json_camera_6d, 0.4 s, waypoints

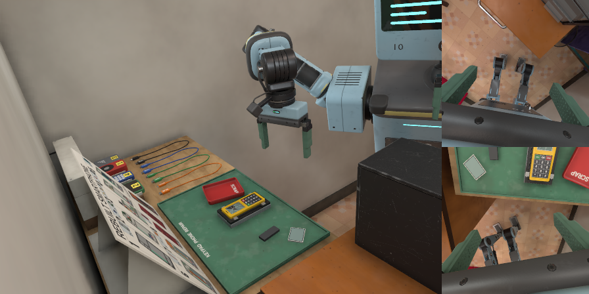R 162 2 853, 16 88 44, -75 -18 64, 110. L 519 -67 706, 15 88 45, -87 -10 48, 110. Base. Camera 1427, -15 -88 -45
{"right": {"position": [0.162, 0.002, 0.853], "rotation": [-0.644, 0.430, -0.633, -0.748, -0.184, 0.637], "gripper": 0.110}, "left": {"position": [0.519, -0.067, 0.706], "rotation": [-0.473, 0.462, -0.750, -0.869, -0.102, 0.484], "gripper": 0.110}, "base": [0.000, 0.000, 0.000]}

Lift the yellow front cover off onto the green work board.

{"right": {"position": [0.068, 0.072, 0.876], "rotation": [-0.848, 0.344, -0.404, -0.509, -0.311, 0.803], "gripper": 0.110}, "left": {"position": [0.519, -0.068, 0.706], "rotation": [-0.473, 0.462, -0.750, -0.869, -0.103, 0.485], "gripper": 0.110}, "base": [0.000, 0.000, 0.000]}
